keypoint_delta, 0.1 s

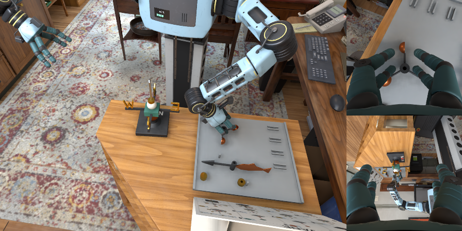R -418 516 763, 64 76 -9, 13 0 99, 112, tips 19 -66 131, 19 66 131, -19 66 131, -19 -66 131. L 218 741 606, 62 76 17, 25 0 -97, 33, tips 19 25 131, 19 -24 131, -19 -25 131, -19 25 131. Base. Camera 1584, 1 75 66, 100 -1 0

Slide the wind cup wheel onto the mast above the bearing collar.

R500500500499499500499500500i500500500m500500500r500500500 L501509501501501494499501503t500500500i500500500m500500500r500500500
